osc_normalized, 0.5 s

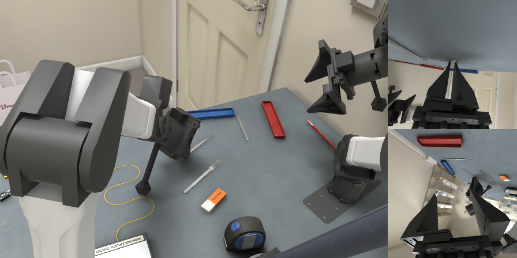R 222 -320 158, 68 43 -59, -71 57 -41, 75. L 341 -62 13, 16 -73 -67, 98 21 0, 10. Camera -110 247 583, 60 -44 -67, -57 -82 3

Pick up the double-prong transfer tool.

[0.001, 0.011, 0.000, 0.008, 0.006, 0.006, -1.00, 0.007, -0.016, 0.000, -0.012, -0.009, -0.003, 1.00]
